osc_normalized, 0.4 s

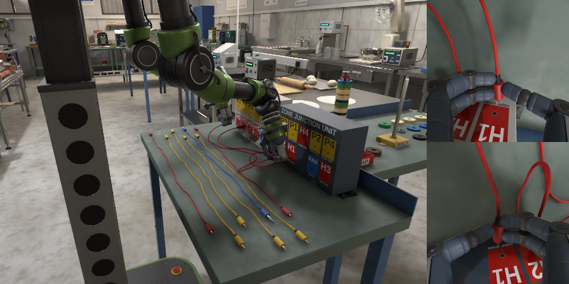R 471 -93 846, 16 13 -98, -1 99 13, 6, tips 0 -12 128, 12 11 130, -12 11 130. L 472 314 846, 16 -14 -98, 1 99 -14, 6, tips 0 12 127, 12 -11 130, -12 -11 130. Base. Camera -60 -850 1280, 35 86 -37, 92 -38 -1

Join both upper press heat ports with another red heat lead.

[0.019, 0.001, -0.010, -0.001, 0.000, 0.071, 1.00, 0.000, 0.000, 0.000, 0.000, 0.000, 0.000, 0.000, 0.000, 0.000, 0.017, -0.005, -0.012, -0.006, -0.014, -0.079, 1.00, 0.000, 0.000, 0.000, 0.000, 0.000, 0.000, 0.000, 0.000, 0.000, 0.000, 0.000, 0.000]
